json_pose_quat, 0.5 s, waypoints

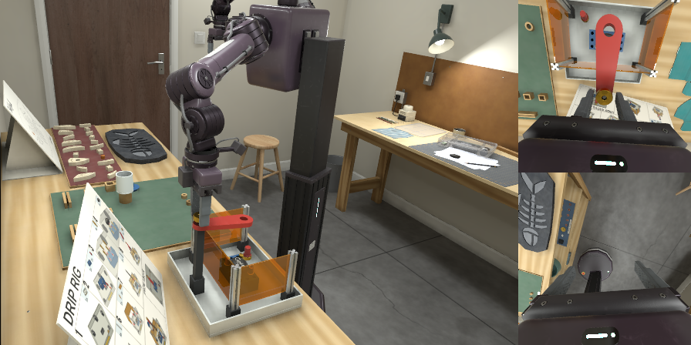R 504 -183 393, 0 0 -100, 0 -100 0, 110. L -227 730 213, 0 1 -100, -90 44 1, 40. Base. Camera -758 1318 655, 51 -77 -39, -81 -58 8
{"right": {"position": [0.504, -0.183, 0.393], "rotation": [0.000, 1.000, 0.000, -0.001], "gripper": 0.110}, "left": {"position": [-0.227, 0.730, 0.213], "rotation": [0.002, -0.527, 0.850, 0.006], "gripper": 0.040}, "base": [0.000, 0.000, 0.000]}

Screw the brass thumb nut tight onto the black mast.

{"right": {"position": [0.504, -0.182, 0.393]}, "left": {"rotation": [0.005, -0.886, 0.463, 0.001]}}
